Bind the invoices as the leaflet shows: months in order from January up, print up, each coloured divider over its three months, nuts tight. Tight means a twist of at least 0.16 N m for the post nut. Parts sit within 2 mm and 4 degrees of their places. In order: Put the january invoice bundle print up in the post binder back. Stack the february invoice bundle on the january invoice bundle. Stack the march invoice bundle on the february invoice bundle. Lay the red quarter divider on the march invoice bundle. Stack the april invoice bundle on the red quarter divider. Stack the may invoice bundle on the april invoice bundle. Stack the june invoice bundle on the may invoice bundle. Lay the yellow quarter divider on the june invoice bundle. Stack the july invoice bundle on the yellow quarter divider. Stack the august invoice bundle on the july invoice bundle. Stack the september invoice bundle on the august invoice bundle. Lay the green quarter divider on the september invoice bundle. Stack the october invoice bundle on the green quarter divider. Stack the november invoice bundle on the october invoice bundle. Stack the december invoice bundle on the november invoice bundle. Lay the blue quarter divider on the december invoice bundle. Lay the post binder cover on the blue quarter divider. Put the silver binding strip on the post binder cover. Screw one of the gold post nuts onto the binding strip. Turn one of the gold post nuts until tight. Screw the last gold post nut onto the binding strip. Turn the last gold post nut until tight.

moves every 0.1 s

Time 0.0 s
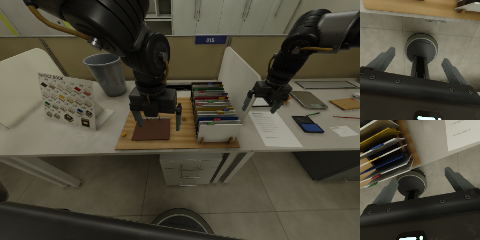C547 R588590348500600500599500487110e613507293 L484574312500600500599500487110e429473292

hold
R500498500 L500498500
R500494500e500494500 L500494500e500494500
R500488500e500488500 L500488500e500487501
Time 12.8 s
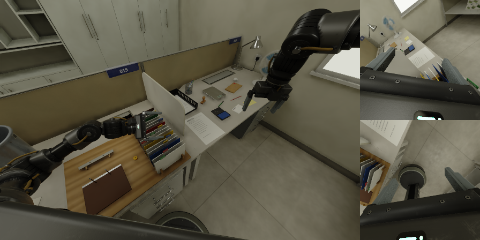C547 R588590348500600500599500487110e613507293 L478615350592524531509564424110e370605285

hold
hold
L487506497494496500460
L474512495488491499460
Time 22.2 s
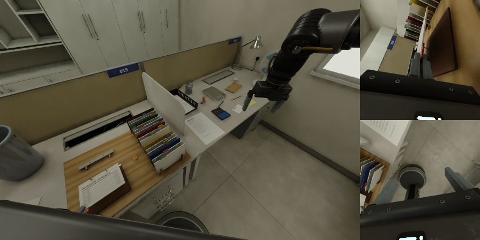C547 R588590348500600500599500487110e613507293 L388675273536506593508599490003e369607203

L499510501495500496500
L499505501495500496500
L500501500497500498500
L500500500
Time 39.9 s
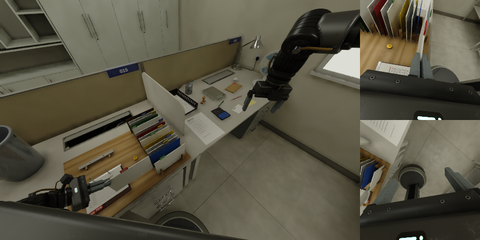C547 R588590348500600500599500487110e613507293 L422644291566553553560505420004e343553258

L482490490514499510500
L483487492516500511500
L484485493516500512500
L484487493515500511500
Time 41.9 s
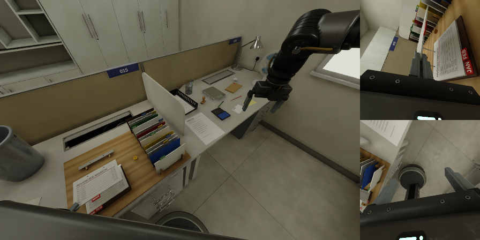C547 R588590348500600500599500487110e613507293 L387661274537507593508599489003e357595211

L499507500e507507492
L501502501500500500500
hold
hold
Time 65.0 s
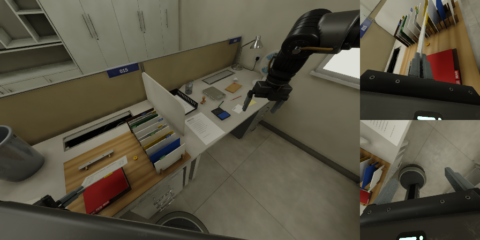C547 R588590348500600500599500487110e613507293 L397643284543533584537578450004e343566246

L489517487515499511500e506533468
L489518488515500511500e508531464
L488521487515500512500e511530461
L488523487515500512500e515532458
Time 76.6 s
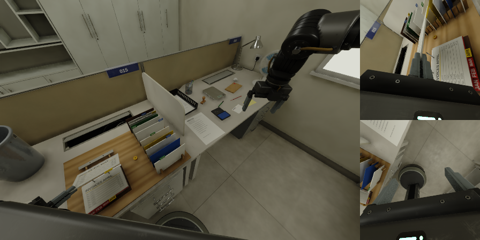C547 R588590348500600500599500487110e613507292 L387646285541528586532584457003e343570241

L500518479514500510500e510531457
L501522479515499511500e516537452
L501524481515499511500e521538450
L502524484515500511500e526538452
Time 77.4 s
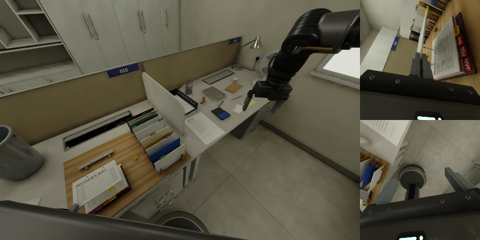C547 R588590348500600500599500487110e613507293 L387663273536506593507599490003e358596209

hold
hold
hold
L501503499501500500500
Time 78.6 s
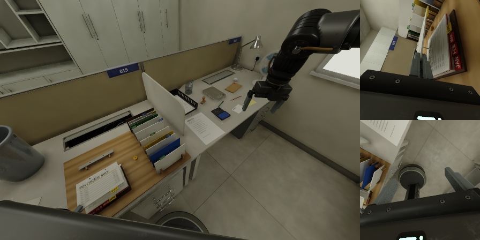C547 R588590348500600500599500487110e613507293 L387669273536506593507599491003e364601204

hold
L500510500
L500520500
L500521500499500498500
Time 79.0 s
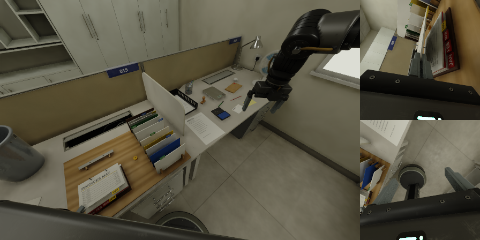C547 R588590348500600500599500487110e613507293 L387675273536506593507599491003e367606204

L500516500497500497500
L500509501496500497500
L500503501497500498500
L500501500498500498500
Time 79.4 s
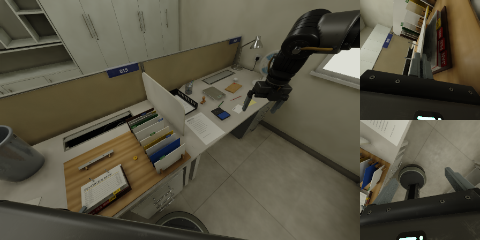C547 R588590348500600500599500487110e613507293 L387678273537509593511598486003e369608204

hold
hold
L500499500500500501523
hold
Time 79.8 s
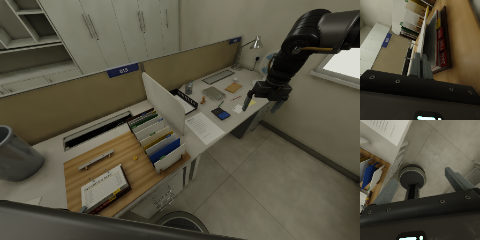C547 R588590348500600500599500487110e613507293 L387678273536510593511598485010e368607204

hold
hold
L500500498
L496500489
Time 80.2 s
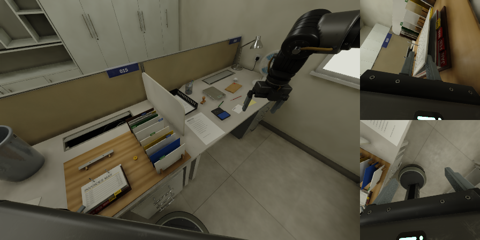C547 R588590348500600500599500487110e613507293 L387678273537510593511598485026e368607204

L492498480500500499500
L491491478497500497500
L492483483493500494500
L495474500489500492500
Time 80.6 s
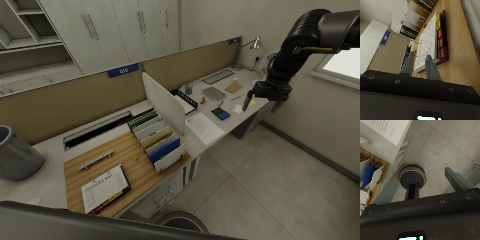C547 R588590348500600500599500487110e613507293 L383673265537514592517596478026e366602201

L499470517486500490487
L502470531485500489500
L504472541486501488500e465458553
L506477545487501489500e472466565
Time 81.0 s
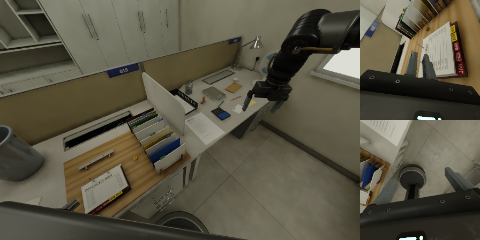C547 R588590348500600500599500487110e613507293 L384661279541527587532585458013e349581217

L506479549487500490500e479470569
L505483550488500491500e487472560
L506485551489500492500
L507487551490500492500
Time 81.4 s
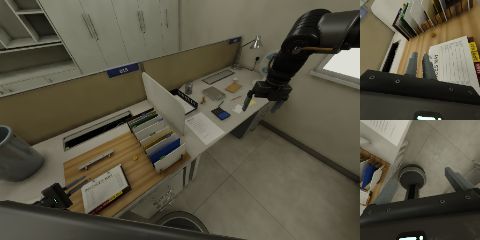C547 R588590348500600500599500487110e613507293 L387654301545537581543571444013e343569243

L507488551490500492500
L507489552490501493500
L508491553490501493500
L508493552490500493500
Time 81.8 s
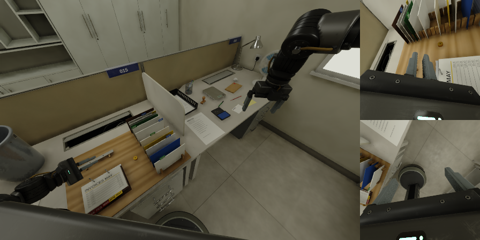C547 R588590348500600500599500487110e613507293 L391650324550543575550557434013e343561255

L509494552490500493500
L509495552489500493500
L509496551489500493500
L510497550489500492500
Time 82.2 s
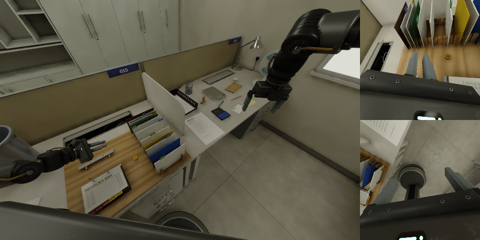C547 R588590348500600500599500487110e613507293 L395648347555548568555540427013e344568255

L511499550489500492500
L512501548488500492500
L515502548487500492500
L518504547486501491500
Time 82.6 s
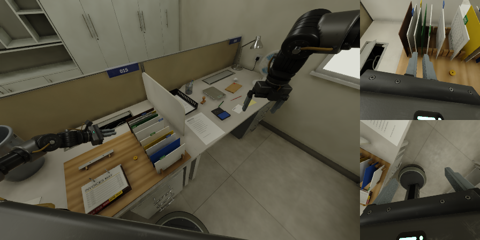C547 R588590348500600500599500487110e614507293 L401649368562551560559519422013e351588264

R501500500 L521506545486501490500
L523509539488500492500
L523513530492500495500
L522515523
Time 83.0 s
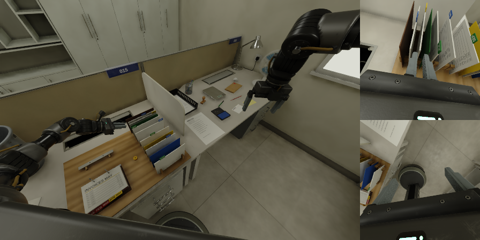C547 R588590348500600500599500487110e613507292 L410654383568552551560500420013e365597285

L521514517
L517513513
L513511510
L508506506
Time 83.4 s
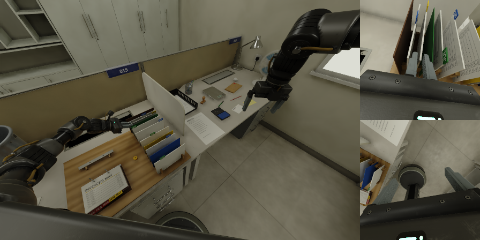C547 R588590348500600500599500487110e613507293 L417659389568553551560500420013e372600293

L503502502
hold
hold
L500499500500500500487
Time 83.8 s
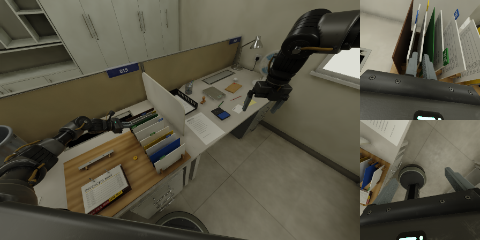C547 R588590348500600500599500487110e614507293 L418659389568553551560500420013e373601294

hold
hold
L500500500
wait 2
L497497498
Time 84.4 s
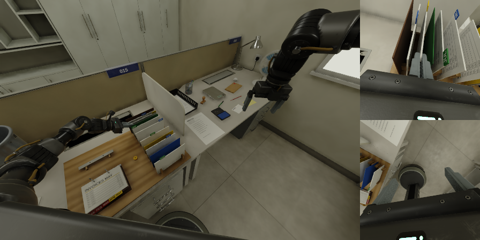C547 R588590348500600500599500487110e613507293 L418659389568553551560500420003e373601294

L491490493
L484480488
L477473482
L472469478
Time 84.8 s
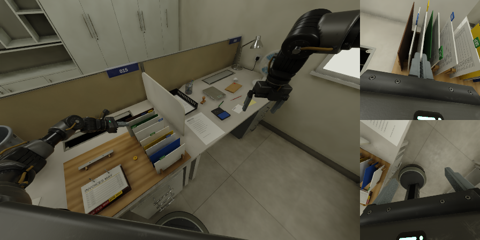C547 R588590348500600500599500487110e613507292 L411652384568553551560500420003e366597288

L467468475
L464470473
L462474470
L461479469
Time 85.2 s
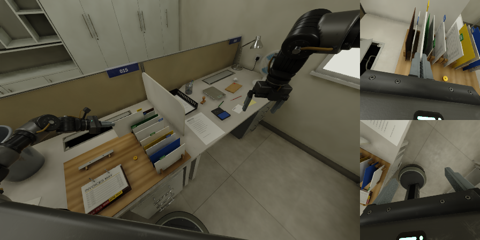C547 R588590348500600500599500487110e614507293 L396639373568553551560500420003e354586275

L459484468
L458490468
L458494467
L463497470502499502500e486464478
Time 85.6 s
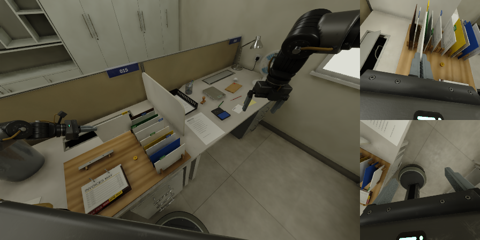C547 R588590348500600500599500487110e614507293 L378634359568553551560500420003e346573263

L478499478505499504500e490460483
L492499484506500505500e494457496
Re500500500 L499499485506500505500e499457508
L499498486507501505500e503462512
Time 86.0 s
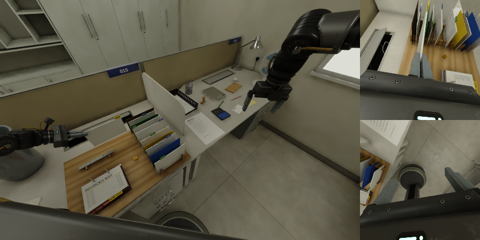C547 R588590348500600500599500487110e614507293 L371634351563554556560511421003e344555261

L500500478510501506500e504469511
L499499468514501509500e503473508
L500499460516500510500
L503501457516500511500
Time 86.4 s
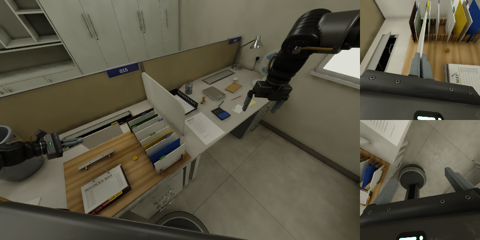C547 R588590348500600500599500487110e614507292 L371634338557551565557532424003e345542264

L506504456516500511500
L507507456516501511500
L509510455516501512500
L510513455516501511500
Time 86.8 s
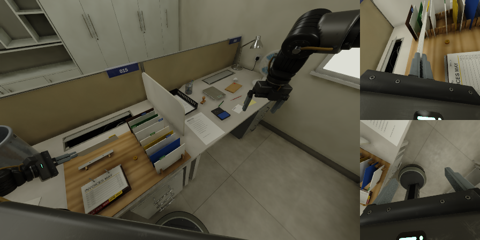C547 R588590348500600500599500487110e613507293 L374637319549544575549558435003e344545261

L511515454516500511500
L512515455516500511500
L513516457516500511500
L514518458516501511500
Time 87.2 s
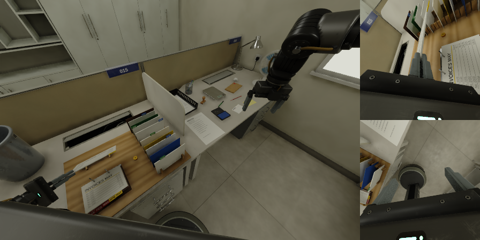C547 R588590348500600500599500487110e614507293 L378643299542533584537579451003e343561251

L514520460516501511500e505546457
L512521463515500511500e509542448
L510522465515499512500e514539446
L511523468516499512500e521542446
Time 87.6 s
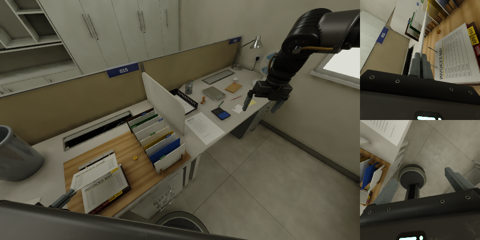C547 R588590348500600500599500487110e614507293 L384652283538520590522593471003e346580231

L511523473515500511500e525541450
L509523478514500510500e529537454
L506518487509500507500e523527467
L502511495e513513483
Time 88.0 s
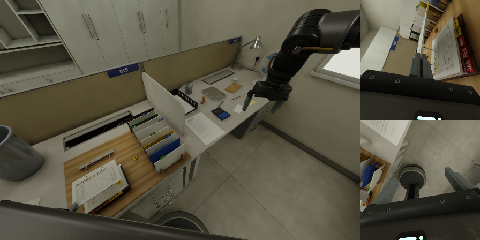C547 R588590348500600500599500487110e613507293 L387662273537507593508599490003e357595212

L500505500
L500502501500500500500
hold
L500500500501500500500
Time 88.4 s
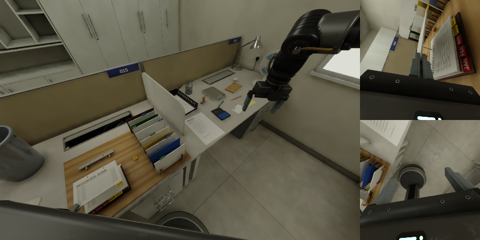C547 R588590348500600500599500487110e614507293 L387663273537507593507599490003e358597210

hold
hold
L502503500
L502507499501500499500e508508491
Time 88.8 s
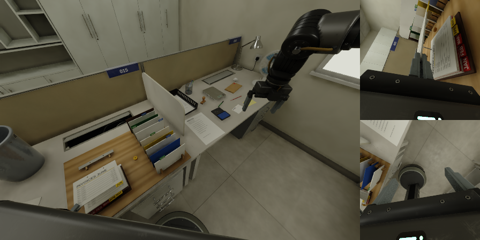C547 R588590348500600500599500487110e614507293 L387664273537507593507599490003e359597210

L501509499e509509490
L500508499e508507492
L500508500e508507494
L500508500e508507494
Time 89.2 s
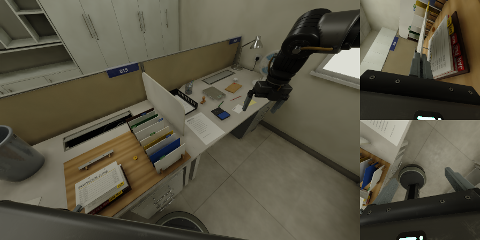C547 R588590348500600500599500487110e613507293 L388668273537506593508599491003e362601207

L501505500
hold
L500500500
hold
R500500500 L500501500
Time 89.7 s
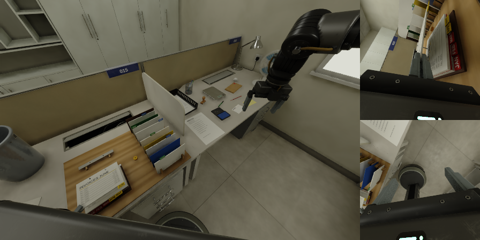C547 R588590348500600500599500487110e613507293 L388669273537506593508599491003e363602206

L500511500
L500521500e518518491
L500520500499500499500e516515492
L500514500497499498500
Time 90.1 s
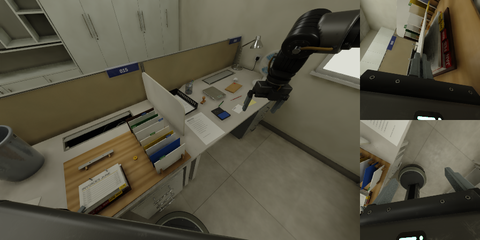C547 R588590348500600500599500487110e613507293 L388675273537506593508599491003e369607203

L500508501497499498500
L500503501499500499500
hold
hold
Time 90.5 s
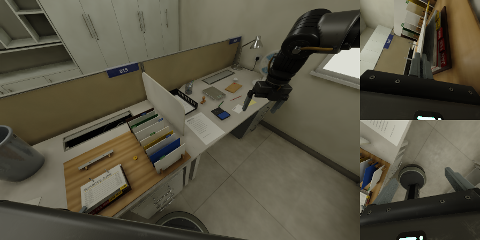C547 R588590348500600500599500487110e613507293 L388678273537508593510599487003e369608203

L500499500500500500516
hold
hold
hold
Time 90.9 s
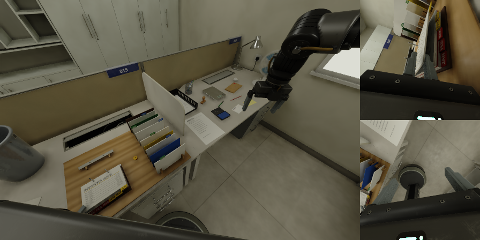C547 R588590348500600500599500487110e613507293 L387678273537508593510599487019e369608204

L499500498
L496500489
L493498479
L492491477496500497500
